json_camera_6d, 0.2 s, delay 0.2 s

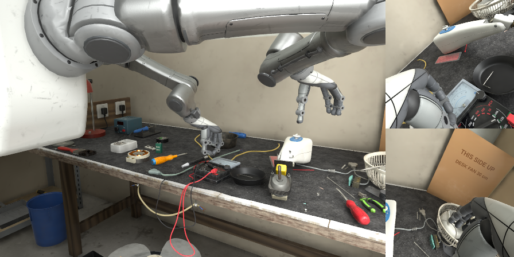R 361 -43 849, 12 92 38, 94 -23 24, 98, tips 9 -6 134, 25 108 135, 6 108 135, -11 109 131. L 67 93 1040, 4 99 16, -86 12 -50, 0, tips 18 -43 122, 19 -61 124, 7 -49 68, -11 -47 60. Camera 389, -1 -98 -22
{"right": {"position": [0.361, -0.043, 0.849], "rotation": [-0.306, -0.332, 0.892, 0.944, -0.228, 0.239], "gripper": 0.098, "thumb": [0.009, -0.006, 0.134], "index": [0.025, 0.108, 0.135], "middle": [0.006, 0.108, 0.135], "ring": [-0.011, 0.109, 0.131]}, "left": {"position": [0.067, 0.093, 1.040], "rotation": [0.516, 0.120, -0.848, -0.856, 0.116, -0.504], "gripper": 0.000, "thumb": [0.018, -0.043, 0.122], "index": [0.019, -0.061, 0.124], "middle": [0.007, -0.049, 0.068], "ring": [-0.011, -0.047, 0.060]}}

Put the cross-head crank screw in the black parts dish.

{"right": {"position": [0.361, -0.043, 0.849], "rotation": [-0.307, -0.332, 0.892, 0.944, -0.228, 0.239], "gripper": 0.098, "thumb": [0.009, -0.006, 0.134], "index": [0.025, 0.108, 0.135], "middle": [0.006, 0.108, 0.135], "ring": [-0.011, 0.110, 0.131]}, "left": {"position": [0.125, 0.101, 0.997], "rotation": [0.452, 0.173, -0.875, -0.892, 0.108, -0.440], "gripper": 0.000, "thumb": [0.018, -0.049, 0.120], "index": [0.020, -0.055, 0.121], "middle": [0.007, -0.048, 0.068], "ring": [-0.011, -0.047, 0.060]}}
